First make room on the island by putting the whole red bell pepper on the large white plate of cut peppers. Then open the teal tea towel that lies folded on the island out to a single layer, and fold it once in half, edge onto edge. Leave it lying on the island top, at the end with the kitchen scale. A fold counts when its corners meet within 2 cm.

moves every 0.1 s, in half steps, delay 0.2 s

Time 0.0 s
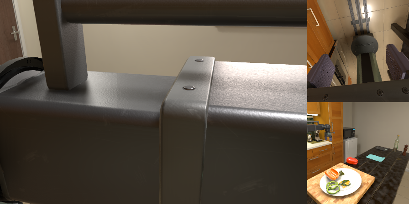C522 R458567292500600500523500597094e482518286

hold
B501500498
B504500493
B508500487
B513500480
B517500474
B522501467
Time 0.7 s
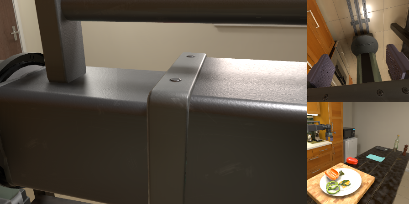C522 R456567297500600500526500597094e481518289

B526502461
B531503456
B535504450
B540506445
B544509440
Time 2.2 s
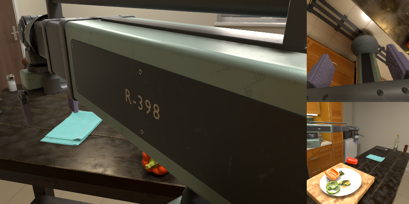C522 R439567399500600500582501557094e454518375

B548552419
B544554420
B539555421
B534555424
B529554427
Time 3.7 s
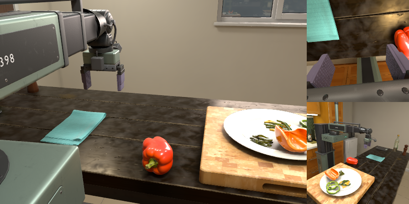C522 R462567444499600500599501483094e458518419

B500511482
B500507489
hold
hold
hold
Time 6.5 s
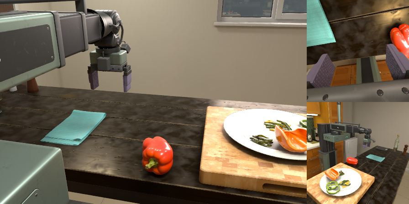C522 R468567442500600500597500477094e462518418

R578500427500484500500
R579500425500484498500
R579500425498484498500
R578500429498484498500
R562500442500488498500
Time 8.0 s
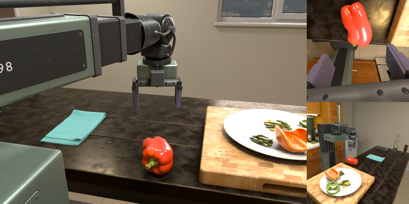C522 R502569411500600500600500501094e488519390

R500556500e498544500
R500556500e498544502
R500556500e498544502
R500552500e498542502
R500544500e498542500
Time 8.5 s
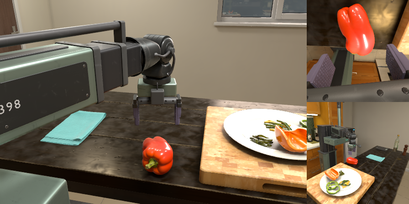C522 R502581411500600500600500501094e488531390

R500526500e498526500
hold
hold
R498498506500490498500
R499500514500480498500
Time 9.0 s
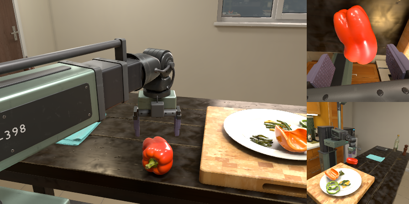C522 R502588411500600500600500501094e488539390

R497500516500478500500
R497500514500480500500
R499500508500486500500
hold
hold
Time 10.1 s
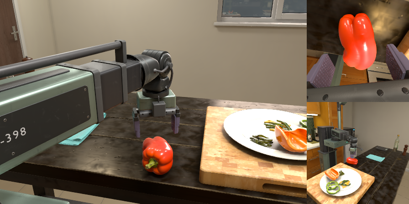C522 R501590414500600500598500519094e487541393

R500556500e500544502
R500558500e500544502
R500556500e500542502
R500548500e500544502
R500532500e500532502
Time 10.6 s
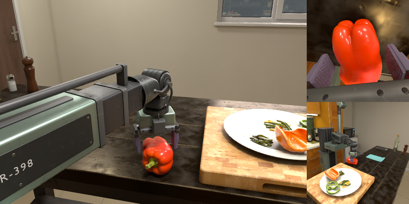C522 R501601414500600500598500519094e487554393

hold
hold
hold
hold
hold
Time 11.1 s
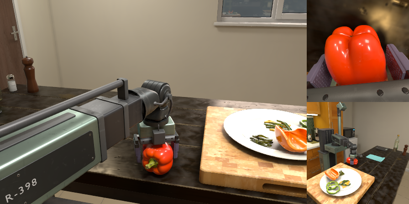C522 R501609414500600500598500519094e487560393

R500500500500500500496
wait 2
R500500500500500500496
hold
R500500500500500500496
hold
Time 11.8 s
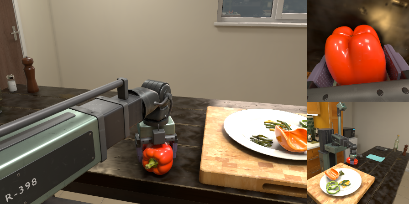C522 R501609414500600500598500519086e487560393

R500500500500500500496
hold
R500500500500500500496
hold
R500500500500500500496
R500500500500500500506
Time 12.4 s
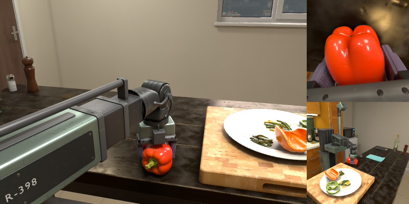C522 R501609414500600500598500519078e487560393

R500500500500500500506
hold
R502500500500500500506
hold
R500500500
R500498500
R500490500500500500506e498490502
R500476500e498476502
R500460500e498464502
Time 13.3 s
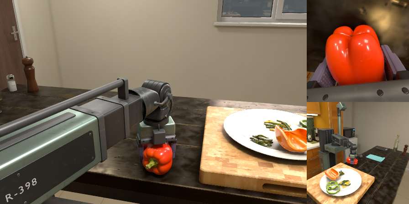C522 R501609414500600500598500519077e487560393

R500448500e498456502
R500440500e498456500
R500442500e498456500
R500442500e498456500
R500442500e498458500
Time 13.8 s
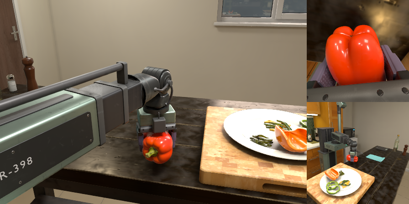C522 R501599414500600500598500519076e487550393

R500448500e498458500
R500458498e498460500
hold
R500496500
hold
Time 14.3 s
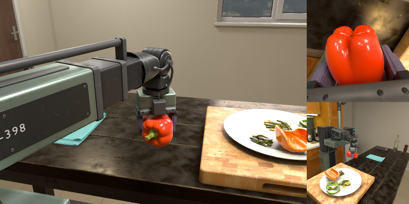C522 R501587414500600500598500519076e487538393

hold
hold
R520500507498506500500
R545500515498514500500
R572500525500520500500
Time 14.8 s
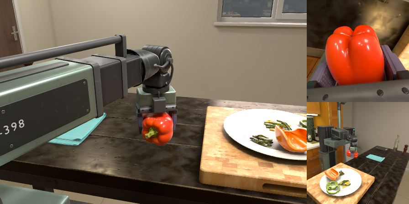C522 R502586414500600500598500518076e487538393

R590500532500526498500
R598500536500528498500
R600500534500528498500
R598500534500528498500
R598500534500528500500
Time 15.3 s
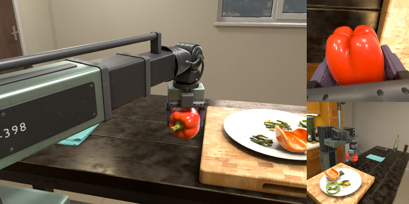C522 R524586422500600499600500496076e506538402

R600500534500528500500
R600500534502528498500
R598500536502528498500
R598500536500530500500
R598500534500530500500
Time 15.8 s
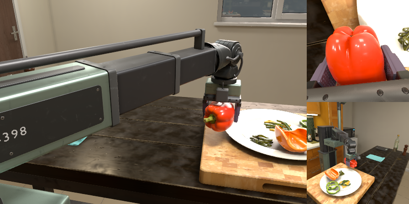C522 R549586430500600500596500472076e532538413

R594500532500526498500
R576500527500520498500
R553500519500516500500
R527498508
R508498501
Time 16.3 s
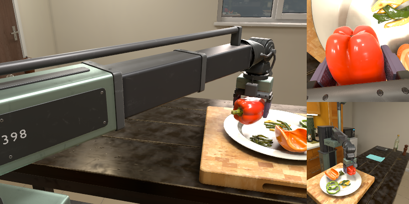C522 R576587440500600499585500447076e556538423

R500500500500500498500
hold
R498502500
R498510500e500512500
R500526500e500528500
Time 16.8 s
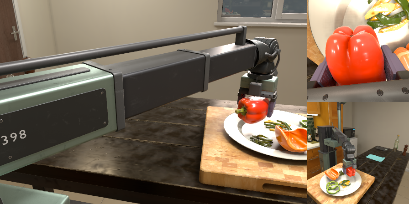C522 R578586441501600499584499445076e559538424

R500540500e502538500
R500544500e500544500
R500536500e500536500
R500518500e500520500
Re500506500
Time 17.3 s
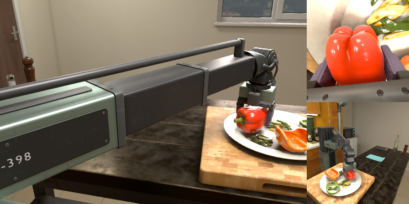C522 R578595441501600499584499445076e559545424

hold
R498500500500500500500
hold
R500498500
hold
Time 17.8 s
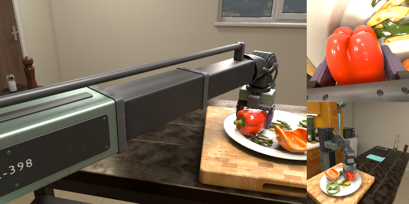C522 R578596441500600499584500445076e560548424

hold
hold
hold
R500502500500500500517
hold
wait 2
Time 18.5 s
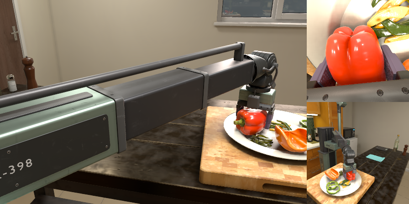C522 R578596441500600500584500445077e560548424

hold
hold
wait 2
R500494500
R500482500e500482500
R500466500e500468500
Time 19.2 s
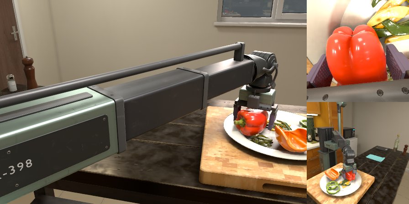C522 R578596441500600500584500445094e560548424

R500452500e500458500
R500448500e500456500
R500448500e500456500
R500456500e500458500
R500472500e500472500
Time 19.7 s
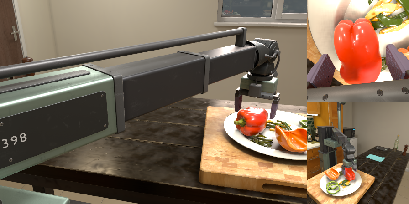C522 R578586441500600499584499445094e560539424

hold
hold
R478502501500492500460
R454500501500484500460
R428498503500474500460
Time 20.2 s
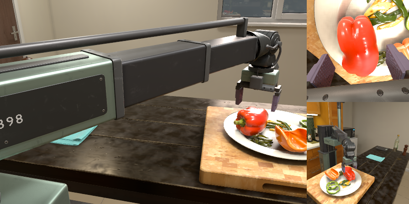C522 R578582441500600500584500446094e560533424

R410500504500468500460
R400500504500466500460
R400500504500464500470
R402500504500464500500
R400500504500464500500
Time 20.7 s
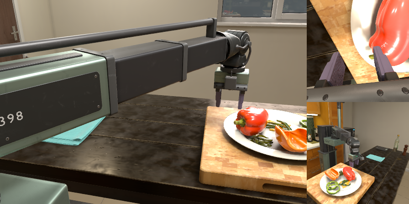C522 R555582442501600500596499471054e540533424

R400500506500464500500
R400500506500466500500
R402500504500466502500
R402500504500464502500
R402500504500464500500
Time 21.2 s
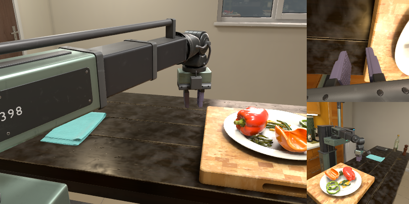C522 R527582443502600500600498505030e515533423

R400500504500466500500
R400500504500466500500
R402500504500464500500
R402500504500464502500
R400500506500466502500
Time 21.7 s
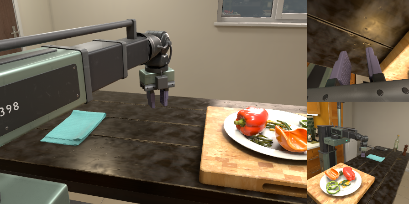C522 R500581444502600501592498538030e490533422

R402500506500466500500
R400500504500464500500
R400500504500464502500
R402500506500466502500
R402500506500466500500
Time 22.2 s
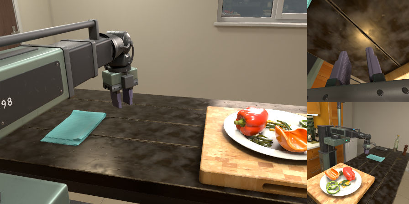C522 R472581446502600501574498567030e467533421

R400500504500464500500
R400500504500464502500
R402500506500466502500
R402500506500466502500
R404500506500466500500
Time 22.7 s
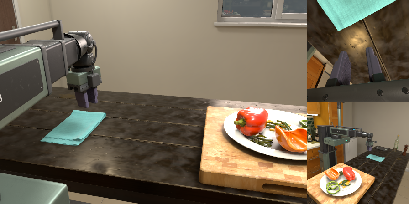C522 R444581447501600502547498588030e444533421

R422500505500472500500
R444500504500480502500
R472500502500490502500
R492500501
hold
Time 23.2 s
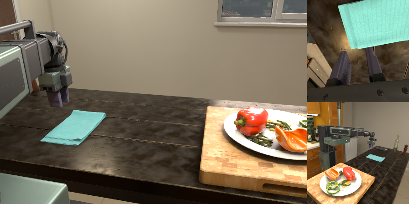C522 R424581448501600502523498597030e426533422

hold
R500504502
R500516502e500516500
R500532500e500532498
R500548500e500540498
R500556500e500544500
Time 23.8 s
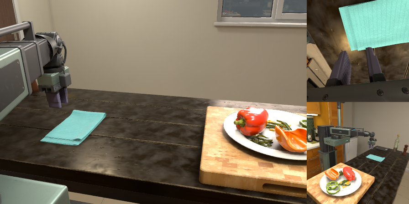C522 R423583448501600502523498597030e425534422

R500556500e500544498
R500556500e500544498
R500552500e500542498
R500542500e500542498
R500524500e500524498
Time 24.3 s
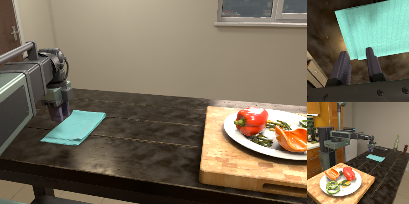C522 R423595448501600502523498597030e425546422

hold
hold
R500500502502498500500
R500500504
hold
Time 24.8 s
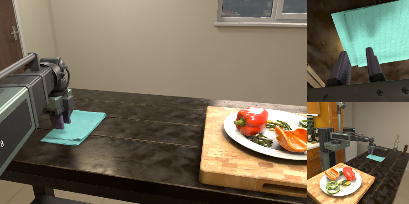C522 R423601448501600502523498597030e425552422

hold
hold
R500506500
R500518500e500518500
R500534500e500532500
R500544500e500542500
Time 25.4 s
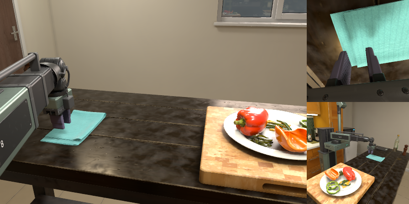C522 R423601448501600503522497597030e425552422

R500544500e500544500
R500534500e500534500
R500518500e500518500
hold
hold
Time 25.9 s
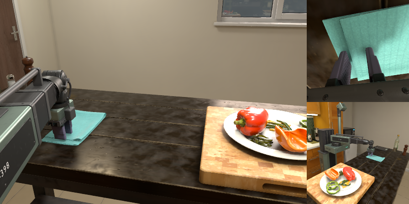C522 R423611448501600503522497597030e425563422

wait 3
R500502500
R500506500
R500506500
R500504500
R500500502
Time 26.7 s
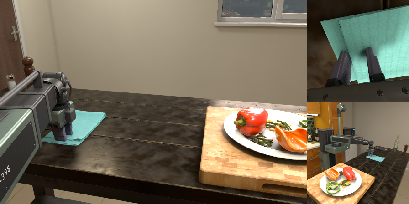C522 R423612448501600503522497597030e425564422

hold
R500500500
hold
hold
R500500500500500500495
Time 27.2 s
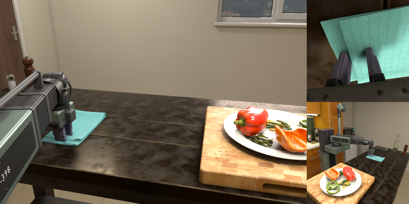C522 R423612448500600503522497597030e425564422

hold
hold
R500500500502500500495
hold
R500500502500500500495
hold
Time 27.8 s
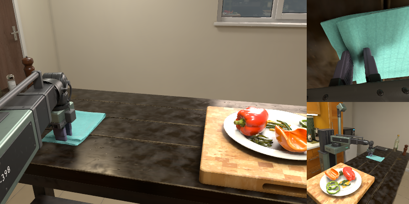C522 R423612448500600503522497597022e425564422

R500500500500500500495
R500500500
R500500500500500500496
hold
R500500500500500500497
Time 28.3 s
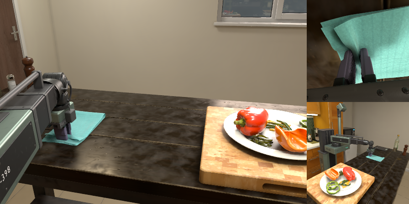C522 R423612448500600503522497597009e425564422

hold
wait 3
R500496500
R500484500e498484500
R500468500500500500497e498468500
R500460500e498460500
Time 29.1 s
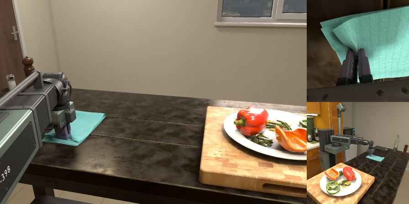C522 R423612448500600503522497597007e425563422

R500464500e500464500
R500478500e500478500
R500492500
hold
hold
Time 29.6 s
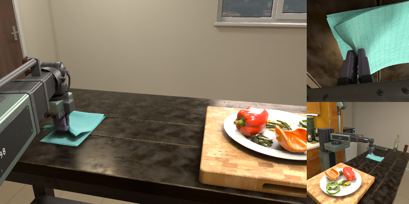C522 R423604448500600503522497597006e425555422

hold
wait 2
R500500504492500501500
R503498510484500503500
R508498530476500508500
R511496549470500508500
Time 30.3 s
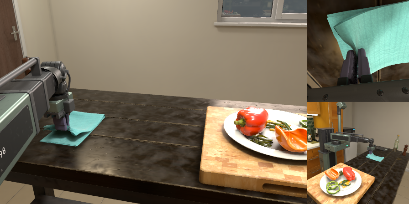C522 R423604449500600501522499597006e425555423

R517494571472500506500
R519494583478500505505
R522494587486500505500
R522496589492502504500
R520498589
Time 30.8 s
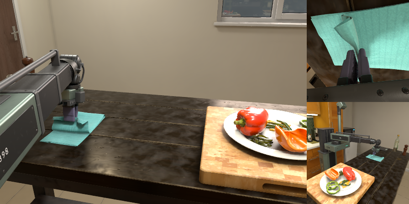C522 R427602464494597478521523595006e430555450

R520500591
R522502589504500500500
R522502591506500500500
R522504591510500499500
R522504591512500499500
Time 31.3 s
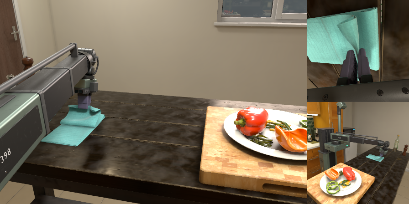C522 R433602489492597475522526594006e436555476

R522504591514500499500
R522504593518500499500
R522506591524502496500
R519504585528502496500
R517500573534500496500
